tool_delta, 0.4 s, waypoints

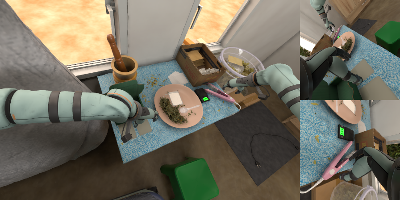R 505 472 376, 37 92 11, -83 27 49, 33, tips 12 8 105, 13 71 105, 5 36 62. L 52 474 176, 0 100 -1, -92 0 -40, 67, tips 13 1 105, 18 -79 105, 4 -79 106. Base. Head -17 30. Camera 534, 13 85 51, 99 -15 0

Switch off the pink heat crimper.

R502501505501500499501t500500500i500500500m500500499 L500500500t500500500i500500501m500500500 B500500500
